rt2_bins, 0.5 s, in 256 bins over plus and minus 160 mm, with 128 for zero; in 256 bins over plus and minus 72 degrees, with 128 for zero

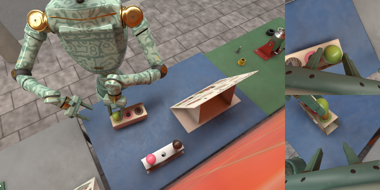R 451 -34 113, 12 66 -74, 98 -18 0, 55. L 466 122 122, 37 -8 -93, -19 -98 1, 54. Base. Camera 858 287 980, -51 -2 -86, 3 100 -3

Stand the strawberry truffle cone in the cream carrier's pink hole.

0 128 128 128 128 128 128 128 157 162 164 129 127 137 113 128 128 128
